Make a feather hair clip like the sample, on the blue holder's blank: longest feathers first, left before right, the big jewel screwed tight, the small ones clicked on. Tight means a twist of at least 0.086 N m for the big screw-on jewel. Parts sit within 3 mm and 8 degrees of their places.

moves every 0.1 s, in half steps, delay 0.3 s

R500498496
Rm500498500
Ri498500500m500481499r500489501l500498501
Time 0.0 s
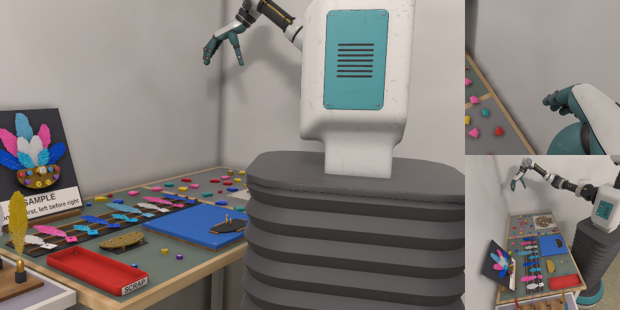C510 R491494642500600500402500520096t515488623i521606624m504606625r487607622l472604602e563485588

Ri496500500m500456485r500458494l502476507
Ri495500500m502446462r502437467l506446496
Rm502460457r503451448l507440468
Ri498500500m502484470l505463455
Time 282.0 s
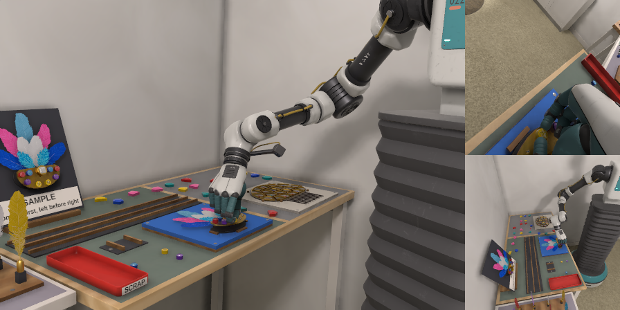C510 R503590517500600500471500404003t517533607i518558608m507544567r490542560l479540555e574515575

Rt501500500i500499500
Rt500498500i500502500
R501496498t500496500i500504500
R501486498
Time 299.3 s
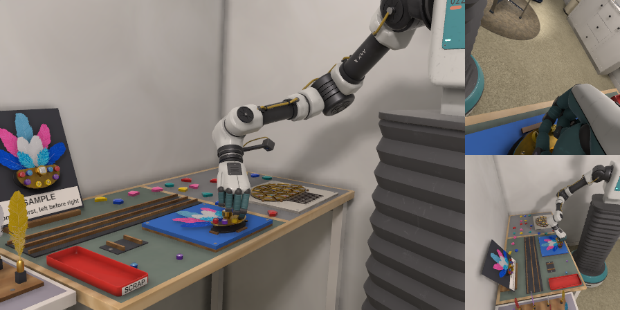C510 R506589522499600500517500401000t518539605i520550605m506543569r490541561l478540555e568514573

Ri500495500m500500497r500501497l500501498
hold
hold
R496490500500502500500m500501499l500500499
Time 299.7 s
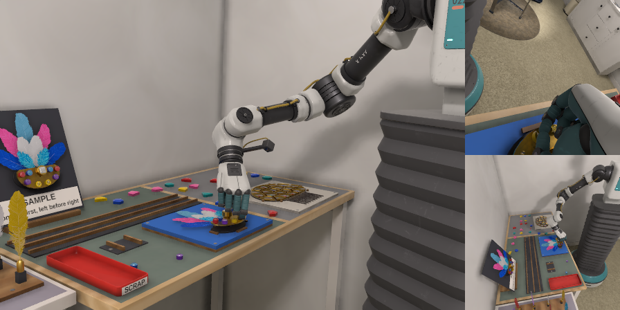C510 R506589522500600500517500401000t518539603i520550604m506544565r490542558l478541553e568515572

R489462494500506500500t501502501i500500502m500500501r500500501l501499501
R480458478498518499500t500495502i499508501m500499505r500499504l501498505
R474472468500530500500t500491502i498513501m500499509r500498508l501497505
R473490462500536500500t500491502i498512501l500499505
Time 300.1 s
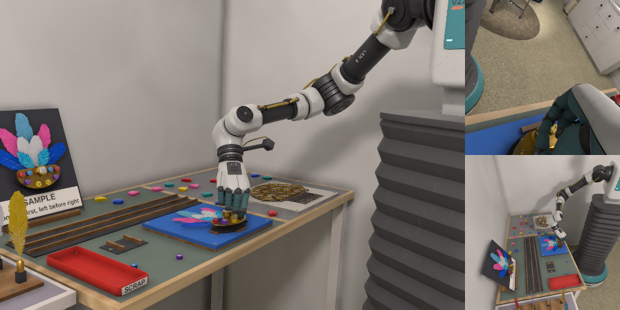C510 R505587522500600500515500401000t518540606i519550607m507544564r490542557l478542552e567512575

R470496463499538502500m500500505r500499505l500499504
R470500463499540502500t500498499i500502500l500500502
R469502465500540500500
R466502466500538500500
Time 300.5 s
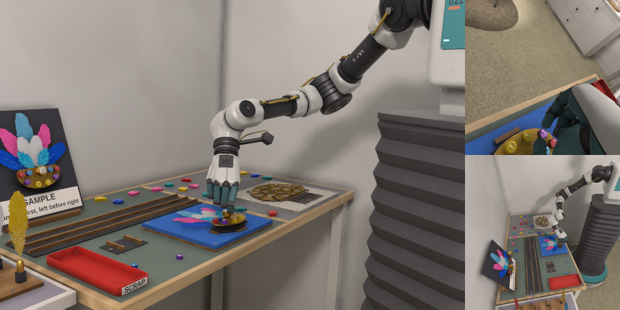C510 R499583515500600500491500400008t518531608i518564608m507543573r490540565l478539558e568514573

R466502466502538501500
R469502465502538501500
R470502463502538501500
R469502465500538500500
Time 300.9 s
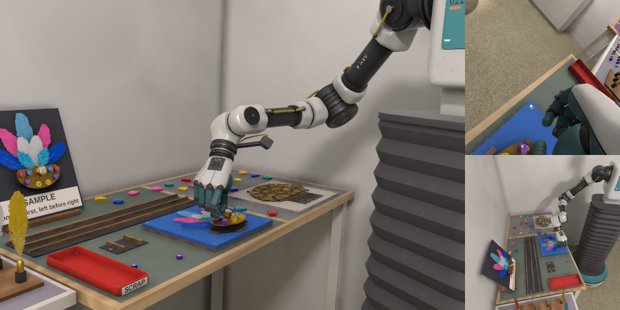C510 R492584508500600500464500407008t518530606i518564608m507543574r490540566l478539559e570523564

R468502467500538500500
R468502467502538501500
R469502465501538503500
R469502465501538503500
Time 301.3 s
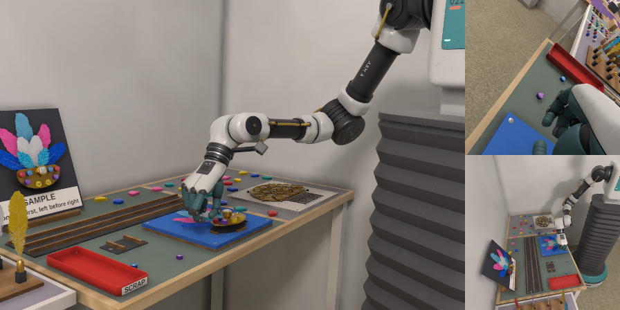C510 R486585501501600500440500420008t518530606i518564608m507543574r490540566l478539559e572532552

R469502465500538500500
R469502465500538500500
R468502467502540501500
R470502467502538501500
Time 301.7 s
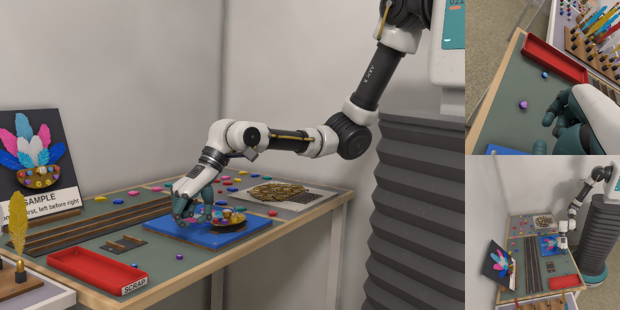C510 R479586494500600499420500440008t518530606i518564608m507543574r490540566l478539559e572539537

R469502465502538501500
R469502465502538501500
R469500465500538500500
R468500467500538500500
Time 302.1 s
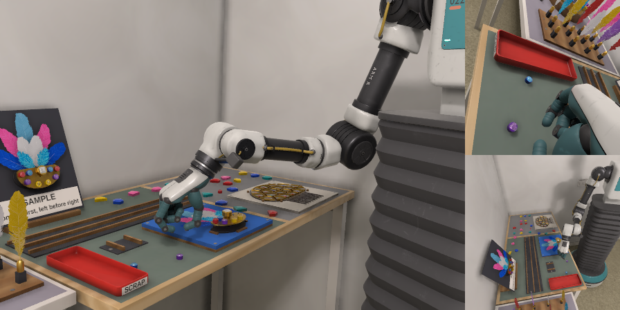C510 R472587488500600500407500464008t518530606i518564608m507543574r490540566l478539559e570541522

R470502467502538501500
R471502466502538501500
R471500466501538503500
R469500465499538502500
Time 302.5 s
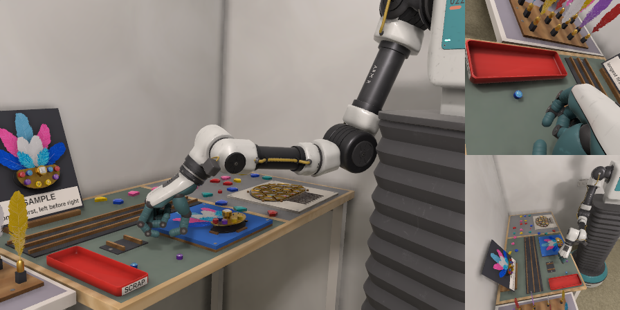C510 R466588481501600500400501491008t518530606i518564608m507543574r490540566l478539559e566540508

R471502466500538500500
R470504467500538500500
R473510469502536501500
R480520478502524501500
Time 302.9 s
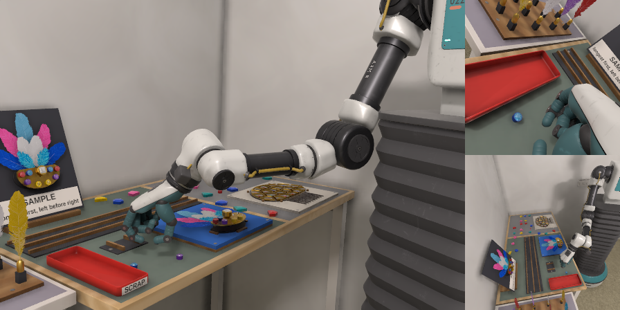C510 R459589474500600500402501519008t518530606i518564608m507543574r490540566l478539559e559535496

R490526485
R498518495
R501504498
R503498499499500502500
